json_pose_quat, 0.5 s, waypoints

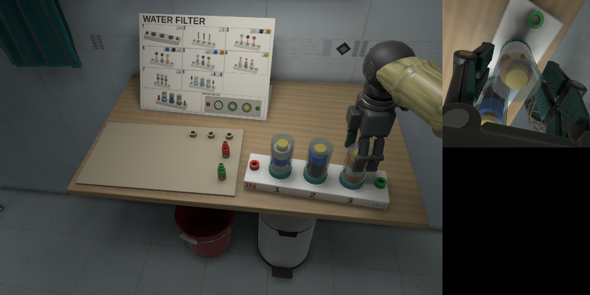R 763 -393 133, 0 -2 -100, -94 -34 1, 65. Base. Camera 159 -322 722, 63 29 -72, 36 -93 -6
{"arm": {"position": [0.763, -0.393, 0.133], "rotation": [0.007, 0.818, -0.575, 0.003], "gripper": 0.065}, "base": [0.000, 0.000, 0.000]}

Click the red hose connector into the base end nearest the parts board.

{"arm": {"position": [0.763, -0.376, 0.181], "rotation": [0.007, 0.817, -0.577, 0.003]}}
